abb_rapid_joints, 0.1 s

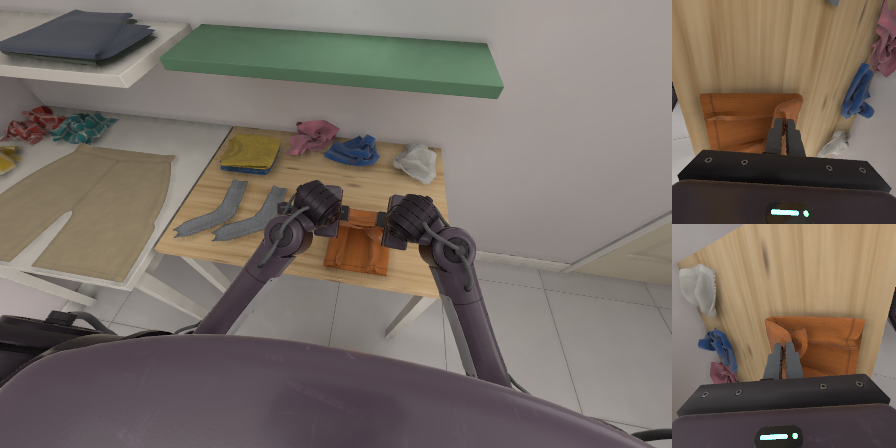R joints 6 7 -24 118 -32 -92 -31, 487 -61 111, 51 6 -86, -86 4 -50, 5. L joints 4 10 -27 120 -5 -90 -55, 491 78 111, 51 -7 -86, 86 3 51, 6. Torso joints 733. Base. Head 10 56. Camera 124 12 632, 55 10 -83, 17 -99 0
T_ROB_R: MoveAbsJ [6.0,6.8,-23.7,118.1,-32.4,-91.9,-31.0], vmax, fine, tool0;
T_ROB_R: g_MoveTo 5.3;
T_ROB_L: MoveAbsJ [4.2,10.5,-27.1,120.0,-4.9,-90.0,-54.6], vmax, fine, tool0;
T_ROB_L: g_MoveTo 5.8;
Set_torso [732.9];
Set_base [0.0,0.0,0.0];
Set_head [9.9,56.0];

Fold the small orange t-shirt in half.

T_ROB_R: MoveAbsJ [5.9,14.7,-29.5,119.8,-30.9,-87.6,-24.2], vmax, fine, tool0;
T_ROB_R: g_MoveTo 0.0;
T_ROB_L: MoveAbsJ [2.6,17.2,-31.4,122.0,-3.4,-86.0,-49.3], vmax, fine, tool0;
T_ROB_L: g_MoveTo 7.0;
Set_base [0.1,0.0,0.0];
Set_head [10.0,56.0];
